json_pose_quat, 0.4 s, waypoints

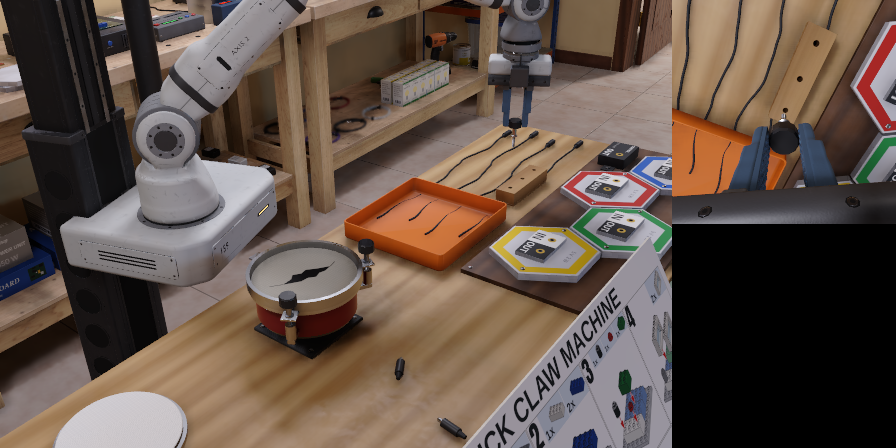R 623 322 160, -1 -1 -100, 99 17 -1, 24. Base. Camera 823 -1017 673, -35 80 -48, 93 37 -5
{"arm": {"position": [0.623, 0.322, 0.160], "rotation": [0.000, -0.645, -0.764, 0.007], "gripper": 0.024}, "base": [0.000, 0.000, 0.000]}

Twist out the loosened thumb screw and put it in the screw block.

{"arm": {"position": [0.640, 0.350, 0.103], "rotation": [0.000, -0.660, -0.751, 0.004], "gripper": 0.000}}
